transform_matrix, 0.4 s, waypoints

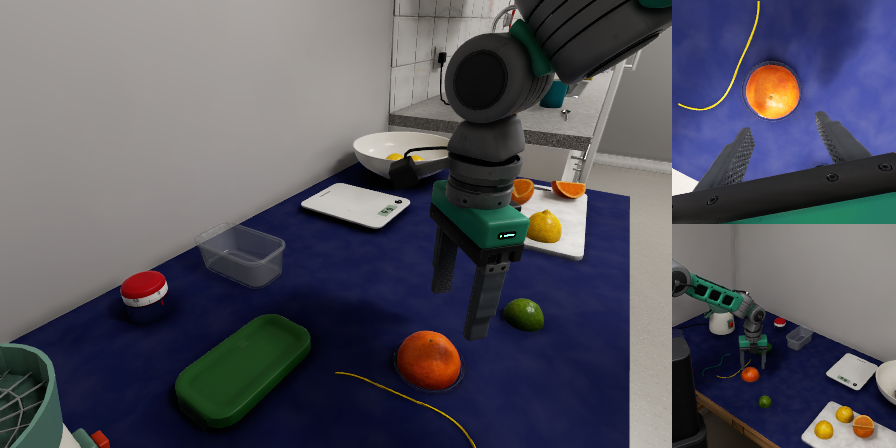R 159 -405 85, 0 0 -100, -30 -95 0, 74. Camera 457 -169 388, -42 -77 -47, -87 49 -2
matrix: 0.955 -0.297 0.003 0.159 -0.297 -0.955 -0.003 -0.405 0.003 0.002 -1.000 0.085; gripper: 0.074

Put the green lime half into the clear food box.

matrix: 0.955 -0.298 -0.003 0.040 -0.298 -0.955 0.004 -0.400 -0.004 -0.003 -1.000 0.088
